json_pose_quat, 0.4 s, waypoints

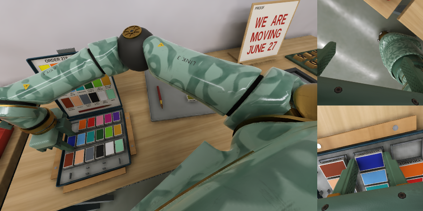R 477 94 24, 0 0 -100, 92 -38 0, 43. L 322 403 193, 0 0 -100, 0 -100 0, 110. Base. Head -39 53. Camera 162 -47 432, 47 -38 -80, -63 -78 0
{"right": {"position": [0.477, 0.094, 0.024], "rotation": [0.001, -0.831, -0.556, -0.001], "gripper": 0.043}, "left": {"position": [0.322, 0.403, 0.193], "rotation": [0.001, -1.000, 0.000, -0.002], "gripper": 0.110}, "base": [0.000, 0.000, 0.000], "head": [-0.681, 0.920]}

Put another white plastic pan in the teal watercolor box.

{"right": {"position": [0.477, 0.094, 0.023], "rotation": [0.000, -0.831, -0.556, 0.004], "gripper": 0.053}, "left": {"position": [0.324, 0.403, 0.193], "rotation": [0.001, -1.000, 0.000, -0.001]}, "head": [-0.678, 0.920]}
